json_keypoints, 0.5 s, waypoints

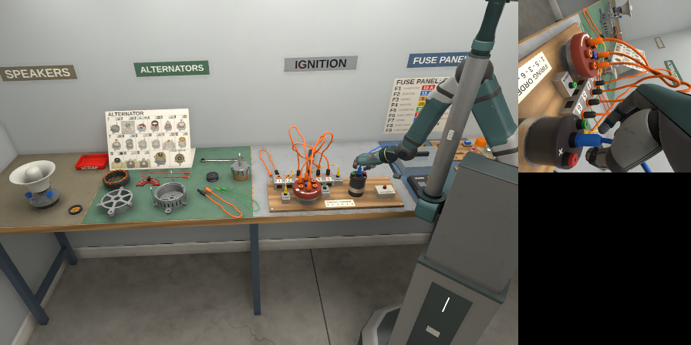R 87 494 1017, 43 40 -81, -53 84 12, 13, tips 14 28 124, 15 67 126, 7 43 72. Base. Camera -1138 6 1895, 61 54 -58, 65 -76 -2
{"arm": {"points": [35.1, 446.6, 1114.4, 95.6, 480.4, 1015.1, 78.2, 507.7, 1019.2], "thumb": [14.4, 27.6, 124.2], "index": [15.0, 67.0, 125.8], "middle": [6.6, 43.4, 71.7]}, "base": [0.0, 0.0, 0.000]}

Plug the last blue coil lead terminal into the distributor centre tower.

{"arm": {"points": [18.9, 428.0, 1154.0, 78.2, 463.8, 1054.6, 59.8, 490.8, 1058.7], "thumb": [14.4, 27.9, 124.6], "index": [15.0, 66.3, 125.7], "middle": [6.6, 43.6, 74.2]}, "base": [0.1, 0.0, 0.000]}
